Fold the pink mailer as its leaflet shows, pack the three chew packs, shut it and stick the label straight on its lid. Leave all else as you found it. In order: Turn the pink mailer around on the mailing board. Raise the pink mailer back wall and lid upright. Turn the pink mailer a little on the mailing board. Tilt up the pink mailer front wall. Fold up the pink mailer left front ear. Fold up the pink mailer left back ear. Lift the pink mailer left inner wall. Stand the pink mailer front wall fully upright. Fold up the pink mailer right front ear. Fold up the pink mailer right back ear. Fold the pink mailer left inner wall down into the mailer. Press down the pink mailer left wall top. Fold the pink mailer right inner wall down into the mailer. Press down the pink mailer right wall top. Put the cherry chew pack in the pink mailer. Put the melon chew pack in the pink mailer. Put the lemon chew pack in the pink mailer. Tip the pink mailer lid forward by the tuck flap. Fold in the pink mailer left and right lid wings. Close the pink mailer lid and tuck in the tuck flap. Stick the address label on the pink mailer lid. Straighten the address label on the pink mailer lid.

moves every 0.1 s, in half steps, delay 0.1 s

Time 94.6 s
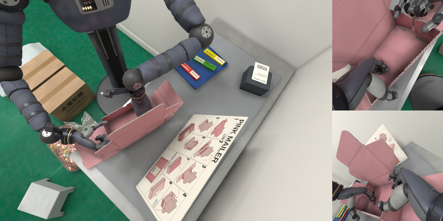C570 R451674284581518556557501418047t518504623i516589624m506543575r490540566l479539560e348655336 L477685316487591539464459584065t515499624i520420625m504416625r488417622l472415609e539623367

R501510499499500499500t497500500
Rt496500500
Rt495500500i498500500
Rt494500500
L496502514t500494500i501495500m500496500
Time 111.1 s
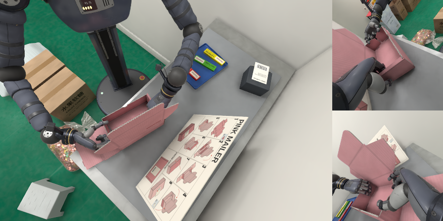C570 R451674284580520557559498419046t519506624i514590624m506543575r490540566l479539560e348655335 L499684312512599492580495560004t515461622i519443624m504442624r488441621l472441609e538650400

R503468497457470512500t496501500i500500499
R504474502450466512500t498499500i502499500 L501514499503498497500i501513495r500503499
R504480504447466515500t499498500i503498501
R504482504447466515500
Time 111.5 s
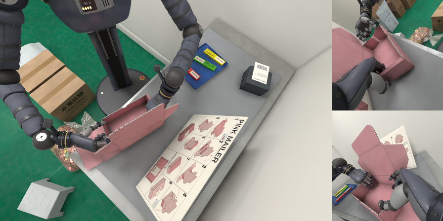C570 R451669285563546562576480438046t515506624i513590623m506543575r490540566l479539560e349650326 L499684311515599494580492560004t515461622i520443624m504442624r487442621l472442609e538650399

R501484507447464515500
R501484510447464515500
R501484510447464515500
R502484511447464515500
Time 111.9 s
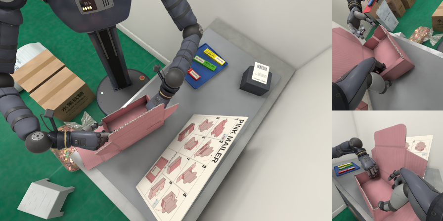C570 R451666286541576551591471470047t515504624i515589624m506543575r490540566l479539560e350644318 L499684311515599494580492560004t516462622i521443624m504442624r487442621l472442609e538650399

R502486514448466514500
R499488514448466514500
R499488514447466515500e500470473
R504490520451470514500t500502497i500495492
